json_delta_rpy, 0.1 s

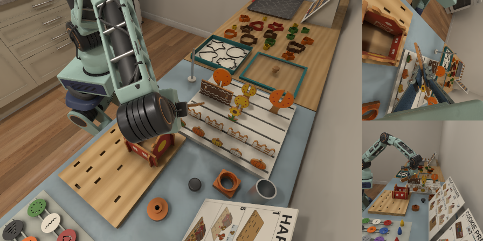R 426 -232 188, -1 72 -70, -27 67 69, 7. Base. Camera 518 -594 609, -12 60 -79, 98 21 0

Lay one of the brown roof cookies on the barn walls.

{"arm": {"position": {"x": -6.7, "y": -3.5, "z": -2.0}, "rotation": {"roll": 1.1, "pitch": 2.1, "yaw": -2.3}}}
